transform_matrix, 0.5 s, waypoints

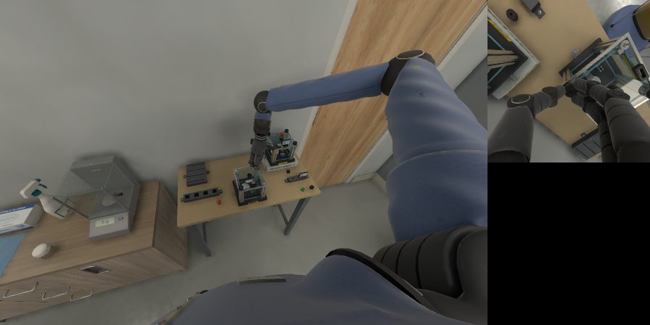R 708 -252 164, -4 3 -100, -72 69 5, 12, tips 0 -17 176, 15 17 178, -15 16 178. Base. Head -14 48. Camera 134 -27 857, 64 -16 -75, -25 -97 0
matrix: -0.691 -0.722 -0.035 0.708 -0.723 0.691 0.033 -0.252 0.001 0.048 -0.999 0.164; gripper: 0.012; thumb: 0.000 -0.017 0.176; index: 0.015 0.017 0.178; middle: -0.015 0.016 0.178
base: 0.000 0.000 0.000
head: -0.250 0.838

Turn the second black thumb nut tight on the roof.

matrix: -0.988 0.154 0.010 0.705 0.154 0.987 0.055 -0.253 -0.002 0.055 -0.998 0.164; gripper: 0.000; thumb: 0.000 0.002 0.168; index: 0.015 0.003 0.172; middle: -0.015 0.001 0.171
head: -0.249 0.838
